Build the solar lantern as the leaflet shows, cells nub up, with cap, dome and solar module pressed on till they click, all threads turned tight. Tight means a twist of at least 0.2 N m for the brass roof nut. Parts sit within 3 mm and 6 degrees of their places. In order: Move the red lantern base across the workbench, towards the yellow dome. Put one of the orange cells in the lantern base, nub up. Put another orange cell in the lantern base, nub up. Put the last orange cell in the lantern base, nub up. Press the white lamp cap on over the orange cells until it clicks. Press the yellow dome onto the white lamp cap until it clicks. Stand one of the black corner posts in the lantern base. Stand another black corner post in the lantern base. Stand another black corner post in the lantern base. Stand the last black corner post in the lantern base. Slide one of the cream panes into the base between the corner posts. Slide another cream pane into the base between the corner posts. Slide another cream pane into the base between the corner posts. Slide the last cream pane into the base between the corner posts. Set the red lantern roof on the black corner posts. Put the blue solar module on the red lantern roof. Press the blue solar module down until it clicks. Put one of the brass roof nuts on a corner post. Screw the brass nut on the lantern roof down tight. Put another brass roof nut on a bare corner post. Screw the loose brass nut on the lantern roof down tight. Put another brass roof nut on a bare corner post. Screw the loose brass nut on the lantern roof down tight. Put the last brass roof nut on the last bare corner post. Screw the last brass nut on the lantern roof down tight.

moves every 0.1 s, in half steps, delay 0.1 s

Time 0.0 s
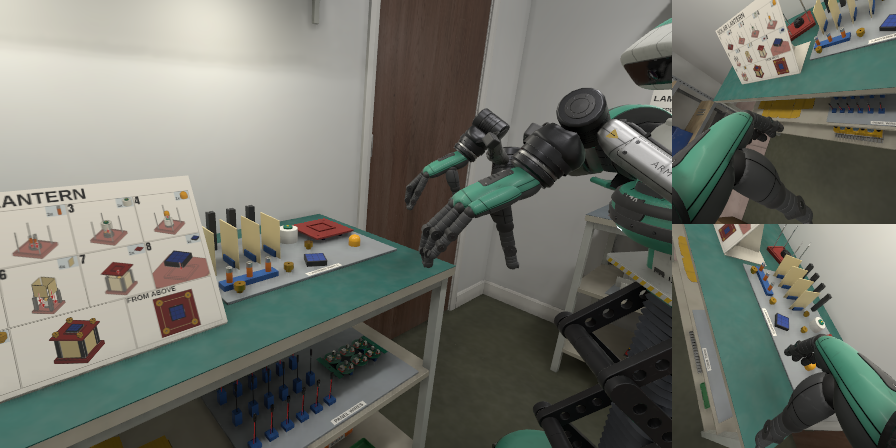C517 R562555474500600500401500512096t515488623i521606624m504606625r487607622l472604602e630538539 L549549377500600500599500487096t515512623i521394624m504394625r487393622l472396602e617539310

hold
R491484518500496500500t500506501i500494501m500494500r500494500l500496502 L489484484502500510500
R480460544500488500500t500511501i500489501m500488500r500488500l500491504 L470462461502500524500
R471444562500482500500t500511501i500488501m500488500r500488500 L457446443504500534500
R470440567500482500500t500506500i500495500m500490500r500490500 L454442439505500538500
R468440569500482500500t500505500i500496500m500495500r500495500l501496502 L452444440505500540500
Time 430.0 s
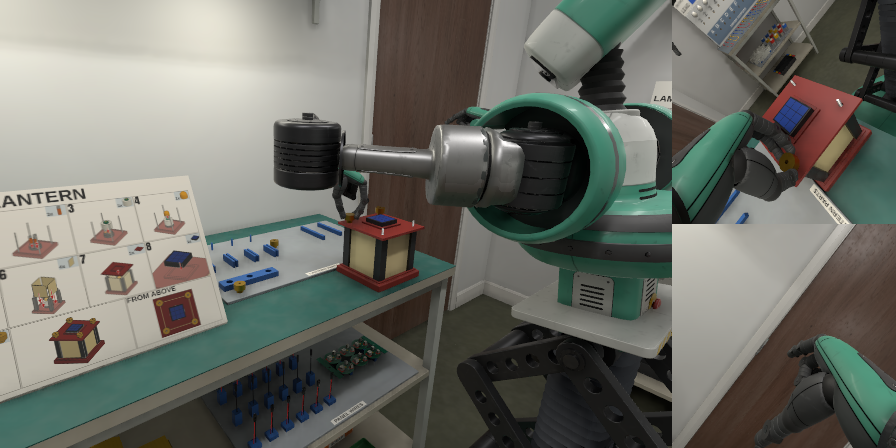C517 R597519568459576550452435559072t516488623i515606623m506544574r490540566l479539559e704511491 L511562475500600500405500469017t515469624i525438625m506437625r490457556l478458551e490515387

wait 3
Lt497479493i497513496m500507497
Lt499492498i499505499m500503499
Lt500501500i500499500m500499500
Lt500501500
L502498499500502500500t499501500i500498500m500498500
Lt499501500i500497500m500497500
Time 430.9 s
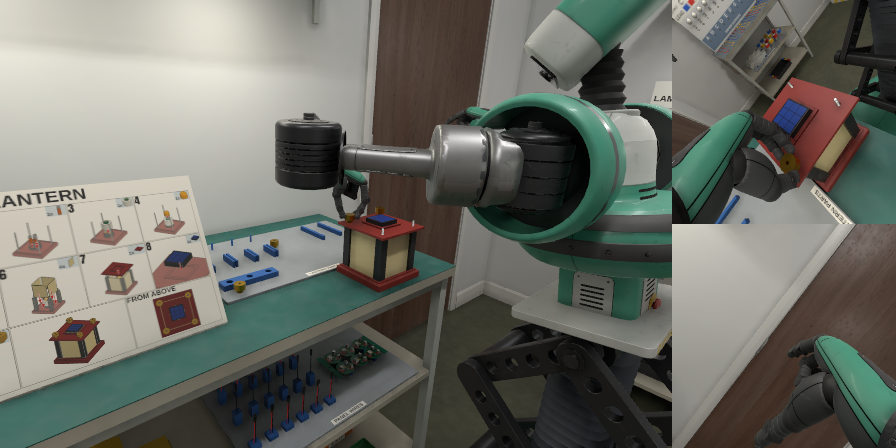C517 R597519568459576550452435559072t516488623i515606623m506544574r490540566l479539559e704511491 L511562475500600500404500472021t516472625i525436626m506436625r490457556l478458551e491515389

Lt499503499i500494500m500495500r500501501l500500501
Lt499507499i500493500m500493500r500502503l500502503
Li499495500r500503505l501502505
Lt500503500r500501506l500501503
Lr500501504l501502503
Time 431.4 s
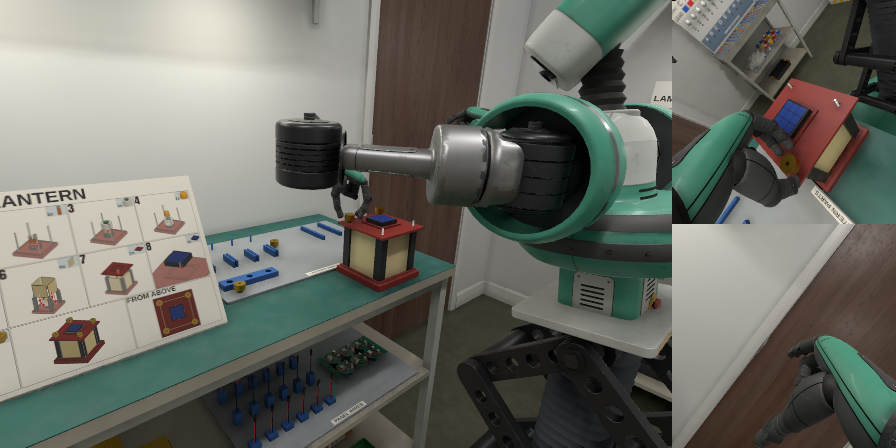C517 R598519568459576550452435559072t516488623i515606623m506544574r490540566l479539559e704511491 L511562475500600500404500473035t514478624i524429626m506429625r490459559l478460554e491515389

Ll501502503
Lr500500502l501501504
Lr500500502
Lr500500502
Lr500500502
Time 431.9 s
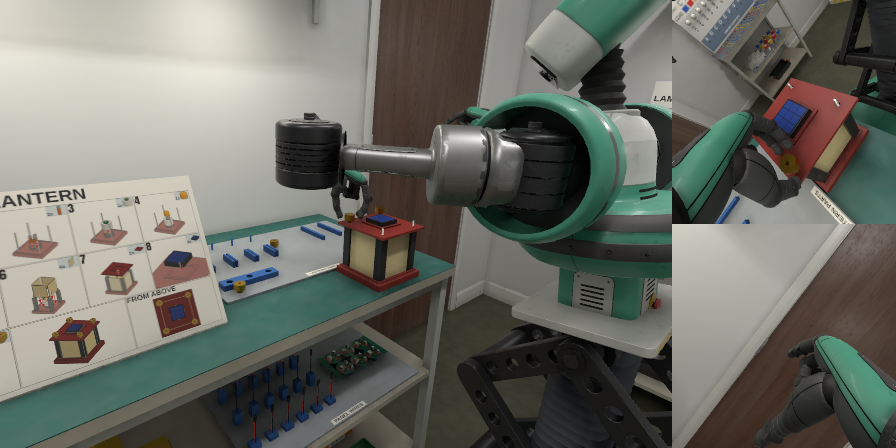C517 R597519568459576550452435559072t516488623i515606623m506544574r490540566l479539559e704511491 L511562475500600500404500473036t515479624i524429626m506428625r490460565l479461559e491515389

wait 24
L498496501500498500500i500499500
L491476505500492500500m500499500
L484458512500482500500
L472466519500472500500
L461488525500464500500e500488496
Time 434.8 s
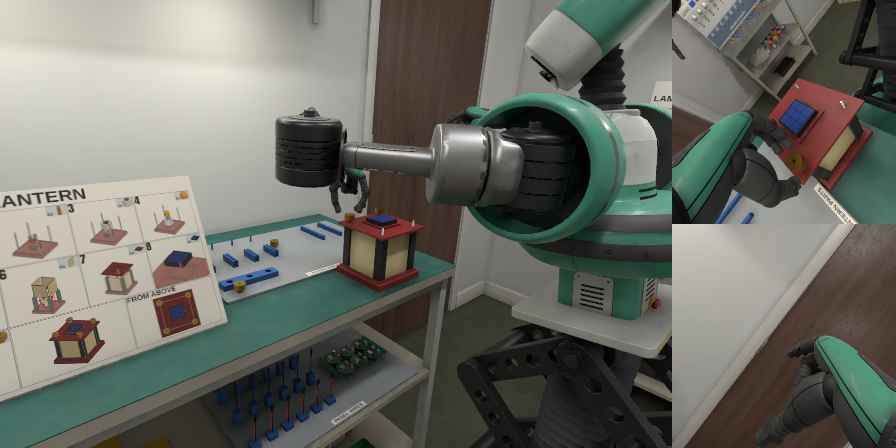C517 R597519568459576550452435559072t516488623i515606623m506544574r490540566l479539559e704511491 L510558476500600500406500467036t515479624i524428626m506427625r490460566l479461559e491514388

L458506527500462500500
L460512526500460500500
L465518523500460500500
L467522522500460500500
L463526524500462500500
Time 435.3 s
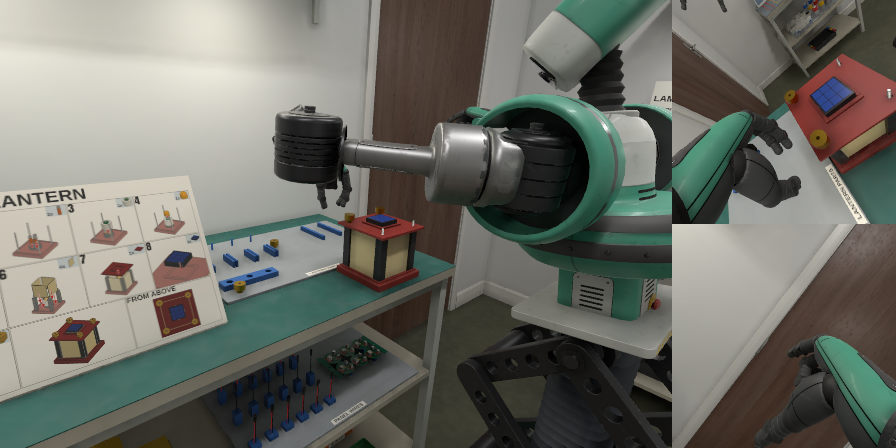C517 R597519568459576550452435559072t516488623i515606623m506544574r490540566l479539559e704511491 L499559484500600500425500434037t515479624i524428626m506427625r490460566l479461559e490514388

L458528527501462502500
L456528528501460502500e500500504
L458528527500460500500e501498506
L461526528500462500500e503500505
L462526527501462502500e502502508
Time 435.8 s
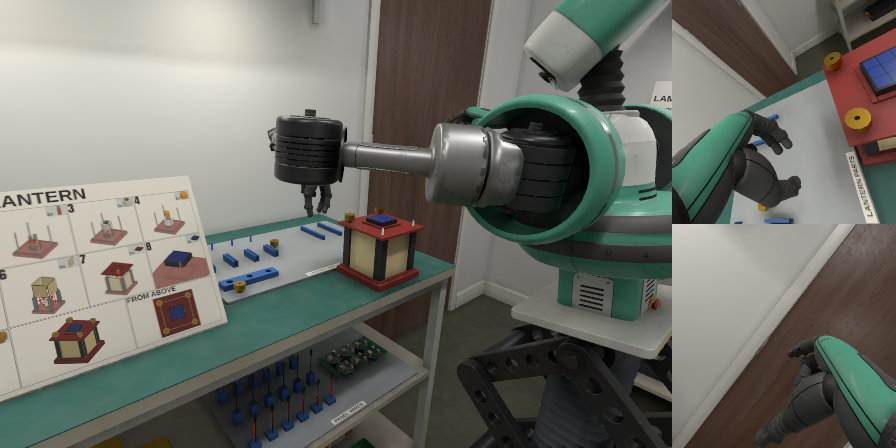C517 R597519568459576550452435559072t516488623i515606623m506544574r490540566l479539559e704511491 L488566491501600499453500412037t515479624i524428626m506427625r490460566l479461559e491514390

L462526527501460502500e503498512
L461526525501460502500e503502512
L461526525501462502500e504502519
L462528527500462500500
L461524528501460502500
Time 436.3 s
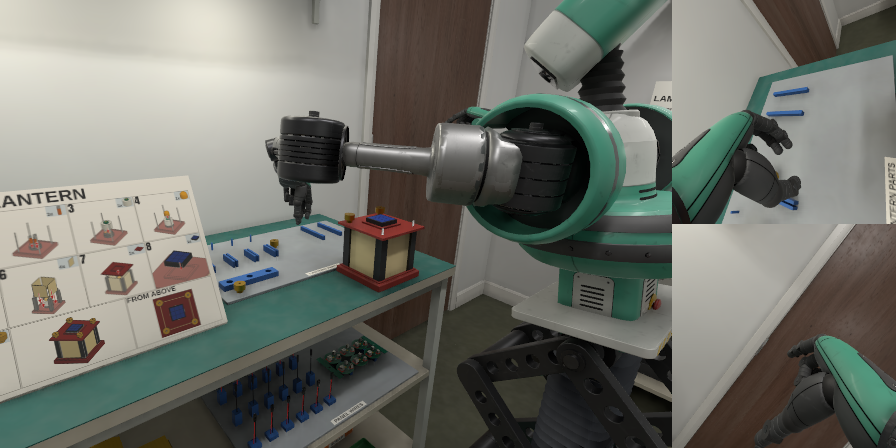C517 R597519568459576550452435559072t516488623i515606623m506544574r490540566l479539559e704511491 L479573498500600499483500401037t515479624i524428626m506427625r490460566l479461559e491515393

L462528527501460502500
L462526527501462502500
L461528525498462501500
L461528525498460501500
L462526527501460502500
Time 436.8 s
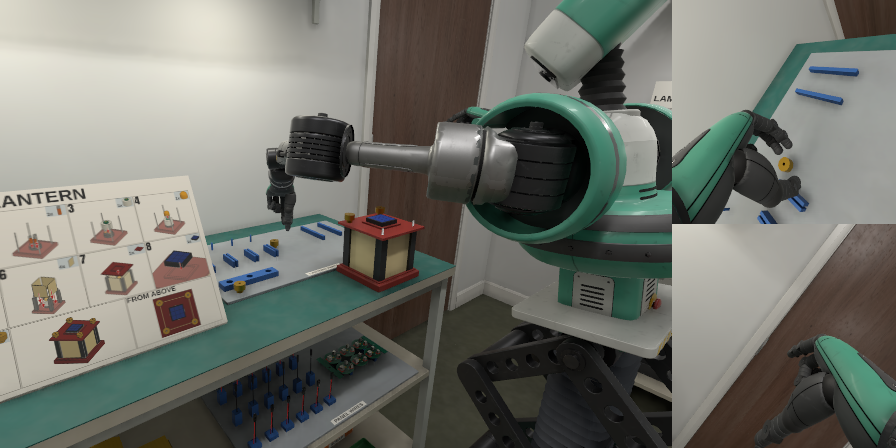C517 R597519568459576550452435559072t516488623i515606623m506544574r490540566l479539559e704511491 L469580505500600500519499402037t515479624i524428626m506427625r490460566l479461559e494516401

L462526527501460502500e521502548
L466524525501464502500
L478514518501478502500
hold
L499498498498498501500
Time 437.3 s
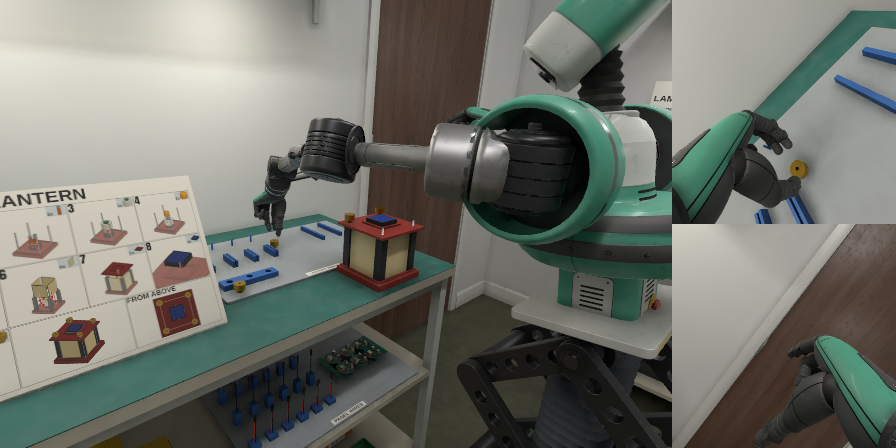C517 R597519568459576550452435559072t516488623i515606623m506544574r490540566l479539559e704511491 L460586511500600500548500412037t515479624i524428626m506427625r490460566l479461559e499518412

L502498499
L500500500500500500500
hold
L500500500
hold
